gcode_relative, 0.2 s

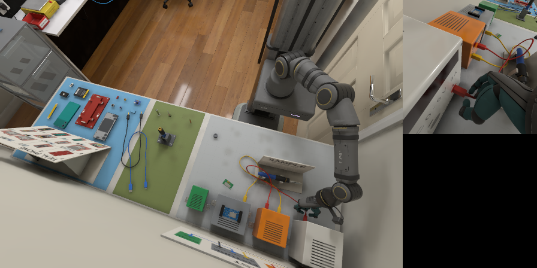R 625 213 34, 44 35 -82, -7 -90 -42, 7, tips 15 25 90, 15 54 91, 5 36 62. Base. Camera 729 -140 900, -34 -18 -92, -31 95 -7

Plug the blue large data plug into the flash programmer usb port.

G91 G1 X-4.3 Y-2.9 Z9.6
